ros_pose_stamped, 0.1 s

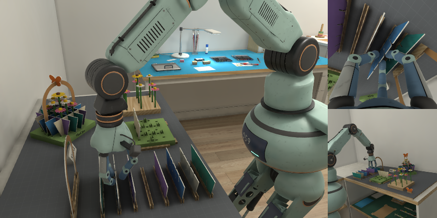R 547 157 66, 0 0 -100, 100 -1 0, 18, tips 0 -17 147, 14 8 147, -14 9 146. Base. Camera 558 696 486, -22 -88 -41, -97 24 0
pose: {position: {x: 0.5468, y: 0.1574, z: 0.0655}, orientation: {x: 0.710, y: 0.704, z: 0.002, w: 0.001}}
gripper: {position: 0.0178}
thumb: {thumb_x: 0.0000, thumb_y: -0.0173, thumb_z: 0.1467}
index: {index_x: 0.0143, index_y: 0.0083, index_z: 0.1467}
middle: {middle_x: -0.0144, middle_y: 0.0087, middle_z: 0.1462}
base: {forward: 0.0000, left: 0.0000, turn_left: 0.000}

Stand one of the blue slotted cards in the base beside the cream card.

gripper: {position: 0.0163}
thumb: {thumb_x: 0.0000, thumb_y: -0.0148, thumb_z: 0.1468}
index: {index_x: 0.0125, index_y: 0.0068, index_z: 0.1468}
middle: {middle_x: -0.0130, middle_y: 0.0077, middle_z: 0.1467}
base: {forward: -0.0002, left: -0.0002, turn_left: 0.000}
